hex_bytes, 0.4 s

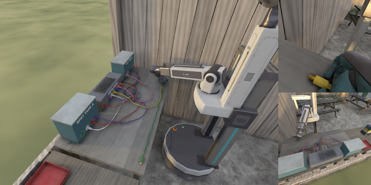R 278 905 1359, 4 91 42, 97 7 -25, 10, tips 17 27 104, 18 68 104, 6 36 86, -9 32 78, -18 32 70. Base. Camera 902, 1 62 78, 100 -2 0

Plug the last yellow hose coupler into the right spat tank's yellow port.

800800800800800800F6B80D83F8018057C680D800800800800800800800800800800800800
